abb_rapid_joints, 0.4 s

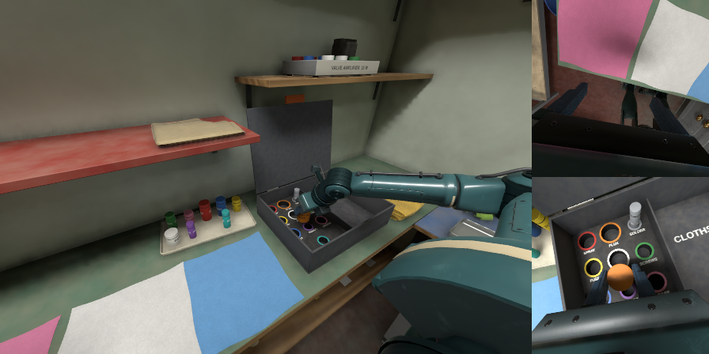R joints 68 89 -81 118 58 -53 -132, 456 -429 81, 56 -8 -82, -14 -99 0, 41. L joints 110 70 -91 129 -73 100 -120, 330 269 210, 0 0 -100, 0 -100 0, 110. Torso joints 365. Base. Head -33 30. Camera 105 -49 496, 73 -47 -50, -55 -84 0
T_ROB_R: MoveAbsJ [68.4,89.3,-81.4,118.0,57.9,-52.8,-131.8], vmax, fine, tool0;
T_ROB_R: g_MoveTo 41.0;
T_ROB_L: MoveAbsJ [110.2,70.4,-90.8,128.8,-73.1,99.8,-120.1], vmax, fine, tool0;
T_ROB_L: g_MoveTo 110.0;
Set_torso [365.5];
Set_base [0.0,0.0,0.0];
Set_head [-33.1,30.0];

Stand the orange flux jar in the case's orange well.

T_ROB_R: MoveAbsJ [74.1,80.1,-84.7,107.5,59.9,-54.2,-134.7], vmax, fine, tool0;
T_ROB_R: g_MoveTo 35.6;
T_ROB_L: MoveAbsJ [110.1,70.5,-90.8,128.9,-73.2,99.7,-120.1], vmax, fine, tool0;
Set_torso [366.3];
Set_base [-0.1,0.0,0.0];
Set_head [-33.0,30.2];
